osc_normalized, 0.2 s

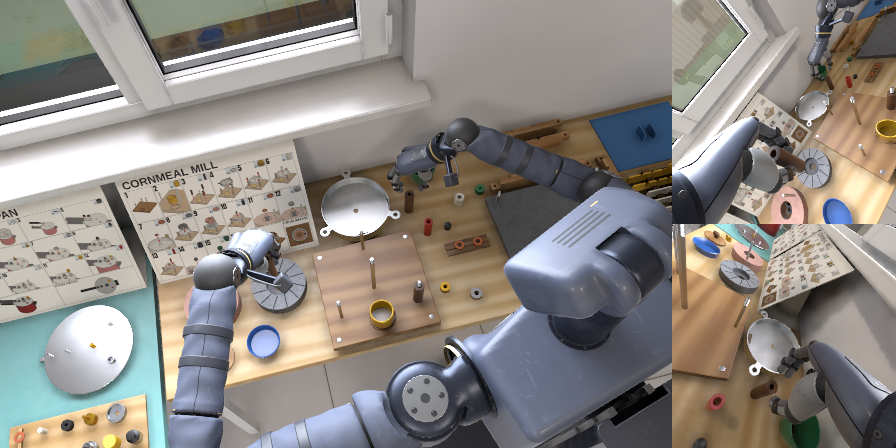R 576 -74 115, 0 0 -100, 57 82 0, 36, tips 15 21 124, 24 72 125, 6 72 125, -10 41 66, -21 39 59. L 461 327 307, 2 -1 -100, -75 66 -2, 15, tips 15 -32 124, 24 -61 125, 6 -61 125, -10 -42 56, -22 -42 51. Base. Camera -47 341 1307, 46 -15 -88, -46 -88 -9

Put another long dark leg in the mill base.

[0.000, 0.000, 0.000, 0.000, 0.000, 0.000, 0.26, 0.000, 0.000, 0.000, 0.000, 0.000, 0.000, 0.000, 0.000, 0.000, 0.000, 0.000, 0.000, 0.000, 0.000, 0.000, -0.149, -0.230, -0.115, -0.003, -0.005, -0.169, 0.99, 0.000, 0.000, 0.000, 0.000, 0.000, 0.000, 0.000, 0.000, 0.000, 0.000, 0.000, 0.000, 0.000, 0.000, 0.000, 0.000, 0.000, 0.000]
